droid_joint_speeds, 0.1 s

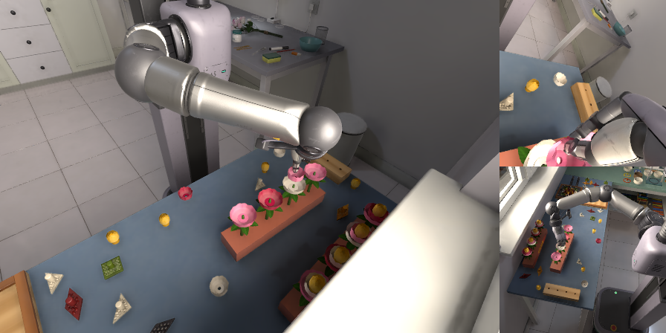R joints 103 31 70 71 -37 -82 -93, 505 -55 157, 0 1 -100, -55 83 1, 0, tips 12 34 105, 14 45 106, 6 37 59, -8 34 53. Torso joints 704. Base. Camera 723 -423 549, -51 50 -70, 66 75 6

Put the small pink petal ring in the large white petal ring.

[-0.01, -0.01, -0.01, -0.04, 0.00, -0.01, -0.02, 1.00, 0.007, 0.012, -0.006, 0.000, 0.000, 0.000, 0.000, 0.000, 0.000, 0.000, 0.000, 0.000, 0.000, 0.000, 0.000, 0.00]
